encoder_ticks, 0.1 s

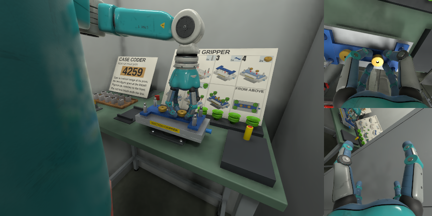R joints 19 36 20 121 101 -78 48, 420 -252 300, 39 91 -17, 91 -36 20, 126, tips 0 -73 123, 72 0 123, 0 72 123, -72 0 123. L joints 51 82 -57 124 -95 82 48, 359 351 88, -1 0 -100, 99 -10 -1, 36, tips 0 25 123, 25 0 124, 0 -25 123, -25 0 124. Torso joints 505. Base. Head 59 23. Camera 124 79 254, 47 79 -40, 86 -52 0
2261,2453,2277,3423,3199,1163,2596,126,0,-73,123,72,0,123,0,72,123,-72,0,123,2624,2976,1403,3461,965,2984,2597,36,0,25,123,25,0,124,0,-25,123,-25,0,124,505,0,0,2048,2719,2315

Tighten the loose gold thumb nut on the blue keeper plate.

2260,2452,2277,3423,3199,1163,2595,126,0,-73,123,72,0,123,0,72,123,-72,0,123,2620,2975,1407,3461,966,2984,2904,36,0,24,123,24,0,124,0,-25,123,-26,0,124,505,0,0,2048,2719,2315
